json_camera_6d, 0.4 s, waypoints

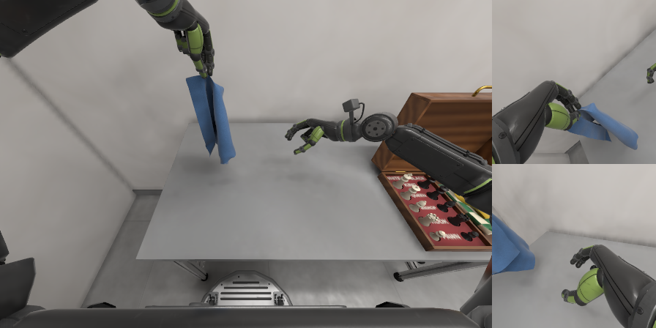R 158 -69 546, -71 54 45, -16 -75 65, 56, tips 15 11 124, 24 82 125, 6 83 125, -10 40 66, -21 39 59. L -98 -215 383, 2 58 82, -18 81 -56, 0, tips 16 -43 123, 24 -57 125, 5 -55 124, -10 -43 56, -22 -42 51. Base. Head 0 49. Camera 530, 0 -66 -75
{"right": {"position": [0.158, -0.069, 0.546], "rotation": [-0.689, -0.386, -0.614, -0.158, -0.746, 0.647], "gripper": 0.056, "thumb": [0.015, 0.011, 0.124], "index": [0.024, 0.082, 0.125], "middle": [0.006, 0.083, 0.125], "ring": [-0.010, 0.040, 0.066], "little": [-0.021, 0.039, 0.059]}, "left": {"position": [-0.098, -0.215, 0.383], "rotation": [0.984, 0.136, -0.115, -0.177, 0.806, -0.565], "gripper": 0.000, "thumb": [0.016, -0.043, 0.123], "index": [0.024, -0.057, 0.125], "middle": [0.005, -0.055, 0.124], "ring": [-0.010, -0.043, 0.056], "little": [-0.022, -0.042, 0.051]}, "base": [0.000, 0.000, 0.000], "head": [-0.001, 0.850]}

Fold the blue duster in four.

{"right": {"position": [0.158, -0.069, 0.546], "rotation": [-0.689, -0.385, -0.614, -0.158, -0.746, 0.647], "gripper": 0.057, "thumb": [0.015, 0.012, 0.124], "index": [0.024, 0.082, 0.125], "middle": [0.006, 0.082, 0.125], "ring": [-0.010, 0.040, 0.066], "little": [-0.021, 0.039, 0.059]}, "left": {"position": [-0.098, -0.215, 0.383], "rotation": [0.984, 0.136, -0.115, -0.177, 0.806, -0.565], "gripper": 0.000, "thumb": [0.017, -0.055, 0.118], "index": [0.022, -0.050, 0.123], "middle": [0.006, -0.049, 0.121], "ring": [-0.010, -0.043, 0.056], "little": [-0.021, -0.041, 0.052]}, "base": [0.000, 0.000, 0.000], "head": [-0.001, 0.850]}
